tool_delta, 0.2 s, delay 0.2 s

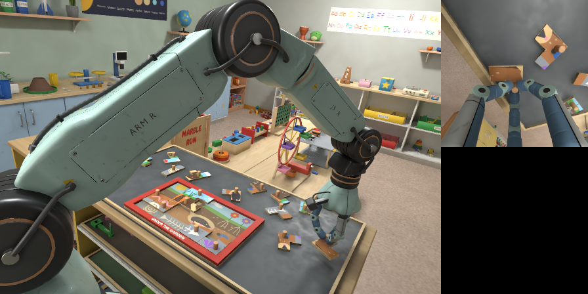R 302 449 566, 1 100 0, 3 0 100, 7, tips 0 -11 146, 10 6 146, -10 6 146. Base. Camera 511, 3 39 92, 100 -8 0

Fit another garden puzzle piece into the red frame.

R550511478500501542493t500508496i489493494m511494494 B500500500
